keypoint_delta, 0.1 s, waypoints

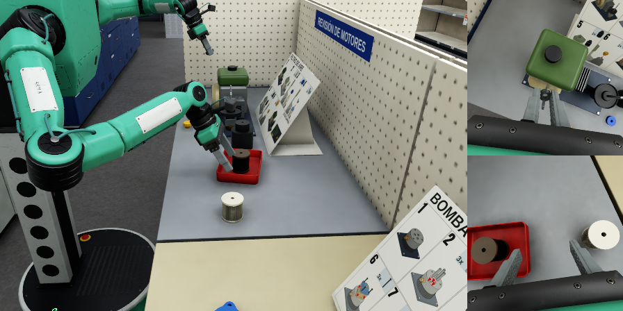R -9 502 920, 50 87 -3, -7 1 -100, 78. L -98 348 1571, 42 90 11, 30 -2 -96, 16. Base. Camera 614, 0 47 88, 100 -1 0

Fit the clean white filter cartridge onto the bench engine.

R487509416515500477482499482 L501500501494500514503500484 B500501500
